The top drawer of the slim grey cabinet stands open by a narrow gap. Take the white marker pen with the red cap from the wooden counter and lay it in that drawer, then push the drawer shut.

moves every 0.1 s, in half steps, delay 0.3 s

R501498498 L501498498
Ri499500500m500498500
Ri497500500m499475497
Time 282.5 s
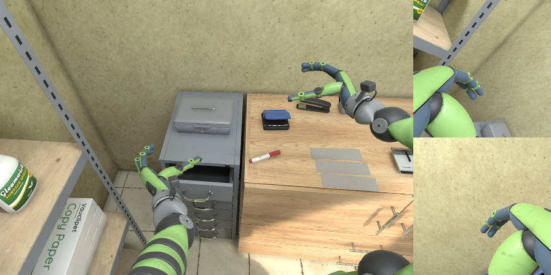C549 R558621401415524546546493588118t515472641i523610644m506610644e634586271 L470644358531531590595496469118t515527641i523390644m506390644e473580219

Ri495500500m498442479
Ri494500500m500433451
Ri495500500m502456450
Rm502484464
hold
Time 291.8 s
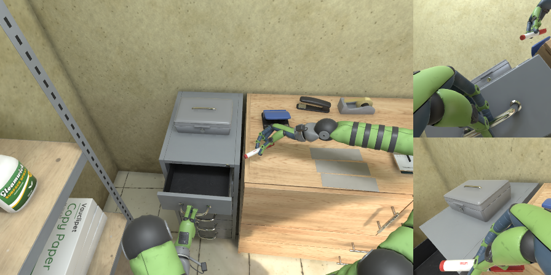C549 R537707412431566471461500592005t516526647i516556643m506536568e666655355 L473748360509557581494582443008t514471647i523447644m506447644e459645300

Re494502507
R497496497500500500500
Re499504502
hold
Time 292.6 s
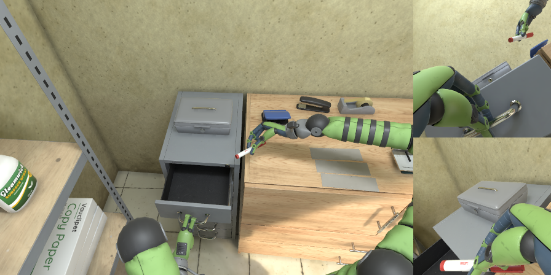C549 R531704409432566467457500590005t516526647i515555643m506536568e663655358 L472748354509557581494582443008t514471647i523447644m506447644e458645300

R459492484503492497500
R421486469506486493500
R389482458507480490500e415456559
R367480450510478486500e389446568
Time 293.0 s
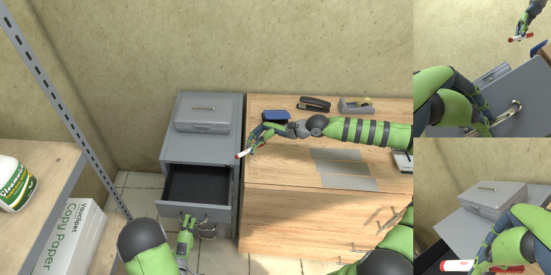C549 R528703408433566467456500590005t516526647i515555643m506536568e662653359 L472748354509557581494582443009t515471647i523447644m506447644e458645300

R355480446510476486500e376452571
R349484445511474484500
R350492443511474484500i501493497
R352510443514476481500t499508500i501491496
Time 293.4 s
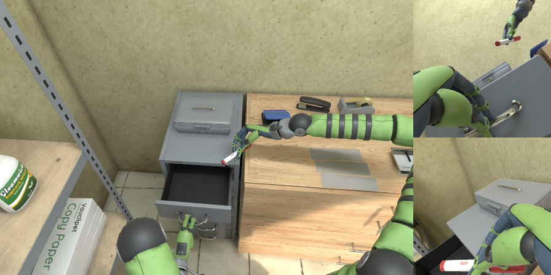C549 R512702402440571463447500585005t516526647i515555643m506536568e648647368 L472748354509557581494582443009t515471647i523447644m506447644e458645300

R360532445516476480500t499510500i501490496
R386566455519482478500t500513499i502489495e365518549
R417596464521486477500t500515499i502487494e400576551
R449624475521492479500t500517499i502485493e434622548
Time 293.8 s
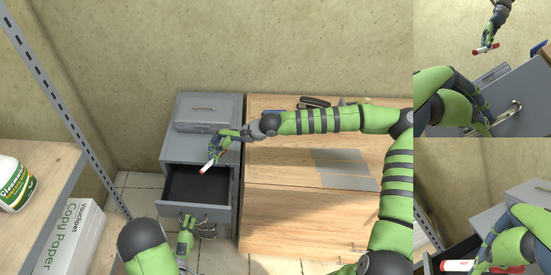C549 R490703394453578460436500576005t516526647i515555642m506536568e626642378 L472748354509557581494582443009t515471647i523447644m506447644e458645300

R471638485521496479500t500516500e451646542
R486646492519500483500t500514500i502487495e462646531
R493650494516500486500e474638520 Lt502484499i497512494
R497642495513500489500e478620510 Le500500500
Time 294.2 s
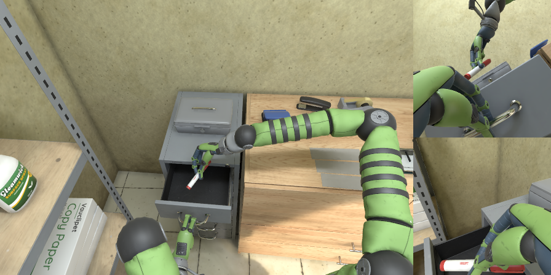C549 R480720390465587465431501572004t516526647i516554642m506537568e613656385 L472748354509557581494582443009t515471647i523447644m506447644e458645300

R497630495t500508500i500492497e480604505
R499608496t499506500i499494498e483578501
R499588496e488566499
R501568496e492548498
